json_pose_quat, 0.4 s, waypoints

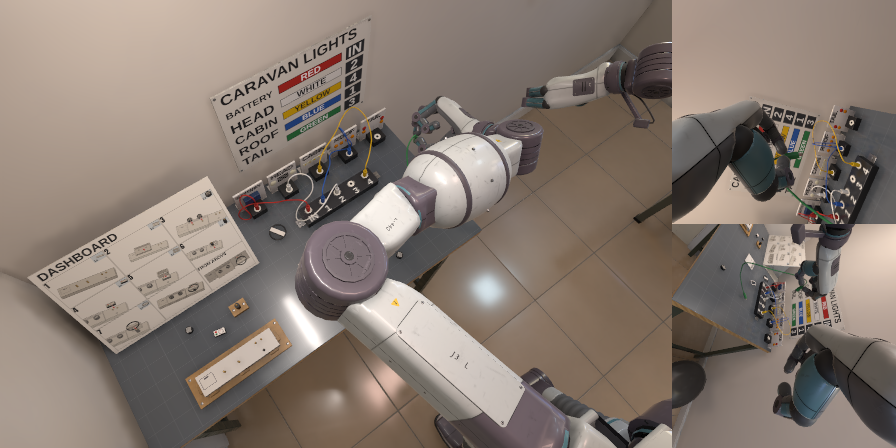R 688 -335 1088, 52 -24 -82, 42 91 0, 8, tips 24 38 133, 26 79 135, 9 55 93. L 758 2 1101, 40 56 -73, -91 33 -25, 0, tips 25 -42 134, 28 -67 136, 9 -56 79. Base. Camera 366 461 1911, 34 -22 -92, -53 -85 0
{"right": {"position": [0.688, -0.335, 1.088], "rotation": [0.294, 0.204, 0.931, -0.064], "gripper": 0.008, "thumb": [0.024, 0.038, 0.133], "index": [0.026, 0.079, 0.135], "middle": [0.009, 0.055, 0.093]}, "left": {"position": [0.758, 0.002, 1.101], "rotation": [0.355, -0.569, 0.735, 0.103], "gripper": 0.000, "thumb": [0.025, -0.042, 0.134], "index": [0.028, -0.067, 0.136], "middle": [0.009, -0.056, 0.079]}, "base": [0.000, 0.000, 0.000]}

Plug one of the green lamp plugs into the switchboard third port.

{"right": {"position": [0.688, -0.335, 1.089], "rotation": [0.294, 0.204, 0.931, -0.063]}, "left": {"position": [0.806, 0.025, 1.003], "rotation": [0.366, -0.495, 0.776, 0.136], "thumb": [0.026, -0.052, 0.129], "index": [0.029, -0.058, 0.131]}}
